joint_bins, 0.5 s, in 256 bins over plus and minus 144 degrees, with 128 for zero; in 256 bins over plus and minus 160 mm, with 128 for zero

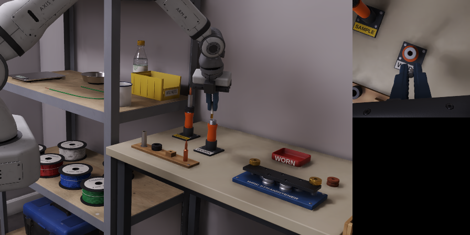R joints 1 41 89 30 37 111, 721 50 160, 28 29 -92, 72 -69 0, 7. Torso joints 581. Base. Camera 30 -1004 449, 45 85 -26, 89 -46 5

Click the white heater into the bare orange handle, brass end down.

126 130 124 127 129 131 1 128 128 128 128
